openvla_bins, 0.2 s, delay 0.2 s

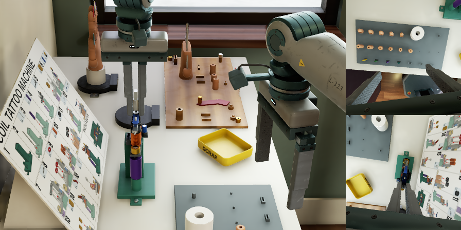R -78 -14 1213, -2 86 51, -100 0 -3, 12. L 181 107 992, -1 86 50, -26 -49 83, 128. Base. Camera 767, 1 -86 -50

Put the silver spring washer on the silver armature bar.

128 128 128 128 128 128 18 128 128 128 128 128 128 255 128 128 128
